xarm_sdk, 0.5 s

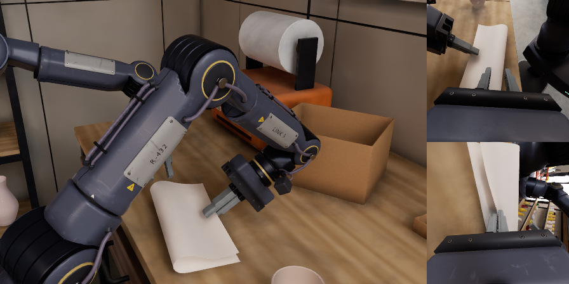R 364 -335 908, -48 66 -58, -34 47 82, 2. L 382 -218 969, -55 -45 -70, -63 77 0, 30. Camera -334 -585 1383, 87 30 -40, 33 -94 0
right.set_servo_cartesian([364.1, -335.0, 908.4, 125.2, 0.0, -144.1])
right.set_gripper_position(13)
left.set_servo_cartesian([381.7, -218.0, 969.4, -179.9, -45.5, -140.8])
left.set_gripper_position(233)

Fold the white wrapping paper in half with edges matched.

right.set_servo_cartesian([364.2, -334.7, 908.4, 125.2, 0.0, -144.1])
right.set_gripper_position(0)
left.set_servo_cartesian([319.5, -257.1, 965.0, -180.1, -41.8, -143.8])
